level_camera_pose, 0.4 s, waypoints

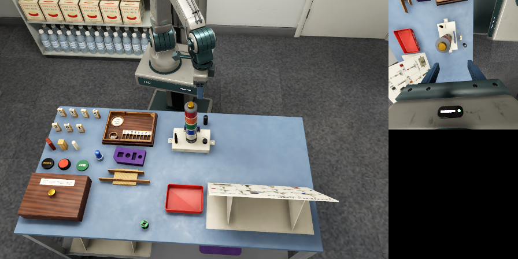R 24 881 744, 0 100 0, 10 0 99, 70. Base. Camera 1234, 0 84 54, 100 0 0
R506720436500600500510500599070 B500500500

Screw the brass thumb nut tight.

R515711442501600500486500599070
